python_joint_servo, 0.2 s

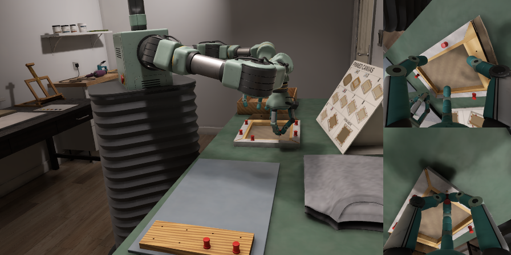R joints 66 60 -73 112 -138 111 44, 440 -328 62, 0 0 -100, -87 50 0, 7, tips 0 -11 145, 10 6 145, -10 6 145. L joints 83 -1 -86 62 -114 109 78, 488 -93 105, -31 -15 -94, 59 74 -31, 87, tips 0 52 147, 45 -26 147, -45 -26 147. Torso joints 376. Base. Camera -206 -1274 441, 29 91 -29, 94 -33 -8
right.servo_j([1.153, 1.049, -1.271, 1.947, -2.414, 1.929, 0.766])
right.gripper.move(0.007)
right.move_thumb(0.000, -0.011, 0.145)
right.move_index(0.010, 0.006, 0.145)
right.move_middle(-0.010, 0.006, 0.145)
left.servo_j([1.440, -0.019, -1.504, 1.087, -1.987, 1.907, 1.360])
left.gripper.move(0.087)
left.move_thumb(0.000, 0.052, 0.147)
left.move_index(0.045, -0.026, 0.147)
left.move_middle(-0.045, -0.026, 0.147)
torso.move(0.376)
base.move(0.000, 0.000, 0.000)

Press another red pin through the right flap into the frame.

right.servo_j([1.145, 1.048, -1.270, 1.946, -2.417, 1.918, 0.771])
right.gripper.move(0.000)
right.move_thumb(0.000, 0.004, 0.137)
right.move_index(-0.008, -0.005, 0.133)
right.move_middle(0.009, -0.005, 0.132)
left.servo_j([1.440, -0.018, -1.504, 1.086, -1.987, 1.907, 1.358])
left.move_middle(-0.045, -0.025, 0.147)
